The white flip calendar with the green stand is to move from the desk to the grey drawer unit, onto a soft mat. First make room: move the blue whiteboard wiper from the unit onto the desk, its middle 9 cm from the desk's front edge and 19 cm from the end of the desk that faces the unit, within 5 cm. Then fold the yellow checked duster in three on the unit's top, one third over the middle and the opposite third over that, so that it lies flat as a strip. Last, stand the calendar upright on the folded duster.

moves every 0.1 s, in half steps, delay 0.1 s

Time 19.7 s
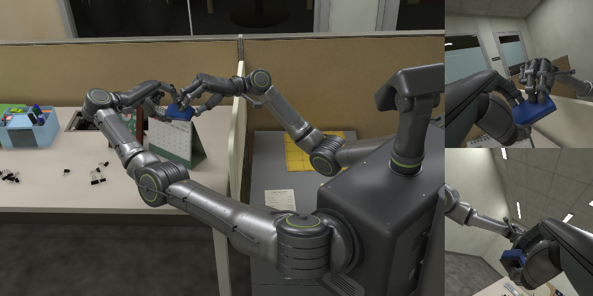C538 R457716581420553473453416475024t518533648i528575649m508575649r488551567l474550560e567760571 L445718586559578521456553428041t518476648i528417649m507417649r488452578l475453570e448713495

Rt501505499i500497499m499497499 Lt501489498m500506498r500500496l501499497
Rt499500500i500499500m500500501 Li500506499m500506498r500500497l501499497
Rt500499500i500501500m500501500 Lr500500497
Lr500500497l500500497
Rt500500499i500502500m500501499
Rt500499500m500502500 Lr500499497l500500497
Rt500495500i500505500m500505500r500500501l500500501
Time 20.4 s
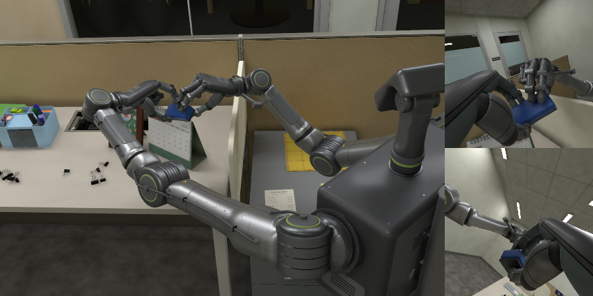C538 R457716581420553473453416474028t518531648i528577650m508576649r488551567l474550560e567760571 L445718586559578521456553428040t518475648i528417649m508418649r489452571l475452564e448713495

Rt500492500i500509500m500509500r500500504l500499502 Lr500499497l500499498
Rt500490500i500511500m500511500r500497507l501497506
Rt500490500i500512500m500512500r500498504l502496506 Lr499499498l500499499
Rt500493500m500509500r500498506l501498506
Rt500497500r500499505l500500504 Lt501489498r499498499l500499499
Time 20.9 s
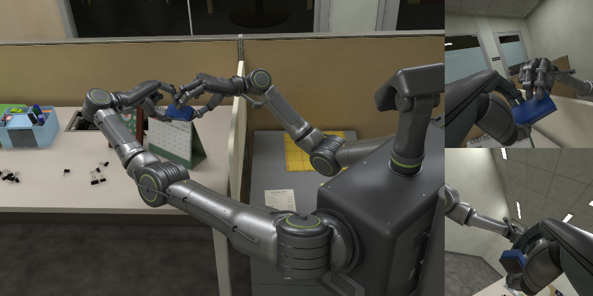C538 R457716581420553473453416474053t518520648i528590650m508590649r488549573l475546566e567760571 L445718586559578521456553428040t518475648i528417649m508418649r488451568l474451561e448713495

Rt500499500r500498504l500501504
Rr500500502l500500502
Rr500500502
Rr500500501
Rl501500501
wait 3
R514492494
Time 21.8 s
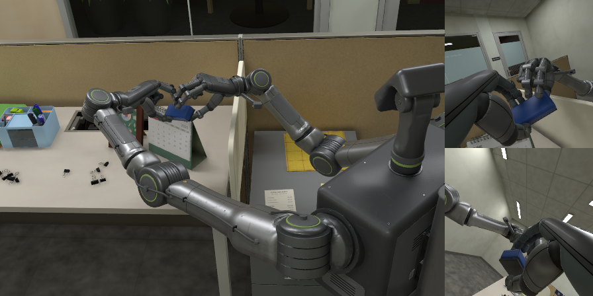C538 R457716581420553473453416474058t518518648i528593650m508594649r488548579l475546571e567760571 L445718586559578521456553428040t518475648i528417649m508418649r488450567l474450561e448713495

R536480487
R567468483
R598458480499502497500
R623460489500504491500
R638470503502506483500
